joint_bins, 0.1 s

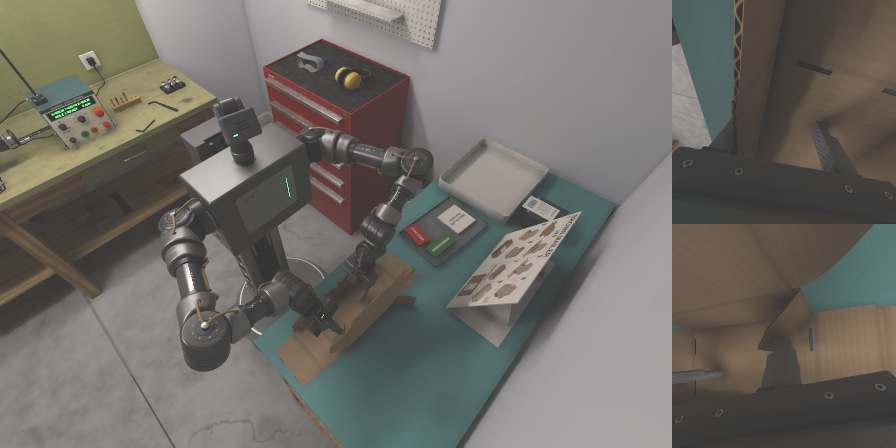R joints 98 24 -109 123 -59 -34 0, 521 -90 49, 49 26 -83, 11 -96 -24, 0. L joints 98 20 -110 111 -53 5 91, 449 54 20, -8 -31 -95, 100 -1 -8, 72. Torso joints 660. Base. Camera 823 -352 1098, -45 42 -79, 71 70 -3

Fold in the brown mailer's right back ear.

130 122 125 122 128 127 128 0 129 128 128 128 128 128 128 167 127 128 128 128
